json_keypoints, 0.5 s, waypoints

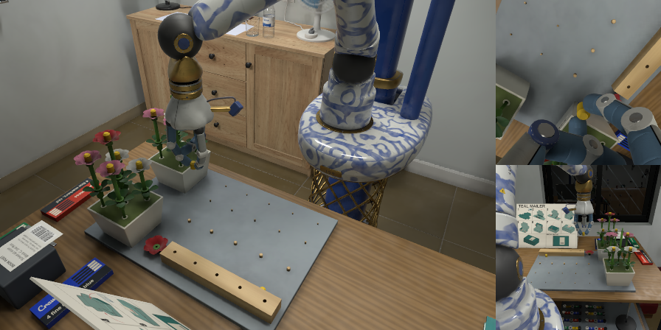R 515 -166 986, 0 0 -100, 100 9 0, 22, tips 0 28 103, 13 6 149, -13 7 149. Base. Camera 968 263 1426, -67 -44 -60, -54 84 -1
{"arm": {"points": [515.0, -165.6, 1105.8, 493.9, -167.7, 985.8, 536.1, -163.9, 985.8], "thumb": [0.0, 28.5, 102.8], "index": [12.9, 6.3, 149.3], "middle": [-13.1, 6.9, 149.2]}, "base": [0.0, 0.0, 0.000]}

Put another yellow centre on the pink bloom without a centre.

{"arm": {"points": [457.2, -256.4, 1155.7, 443.3, -258.5, 1035.8, 470.5, -255.3, 1035.7], "thumb": [0.0, 28.4, 102.8], "index": [9.6, 6.5, 148.5], "middle": [-9.5, 6.5, 148.0]}}
